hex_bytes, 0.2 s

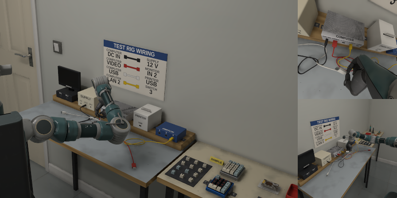R -230 805 1583, -43 89 -16, 77 45 45, 0, tips 16 40 106, 19 52 109, 7 45 63, -10 43 56, -22 41 51. Base. Camera 903, 2 39 92, 100 -5 0

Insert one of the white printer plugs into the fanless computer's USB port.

7907F18049A091C9F6FF2800800800800800800800800800800800800800800800800800800
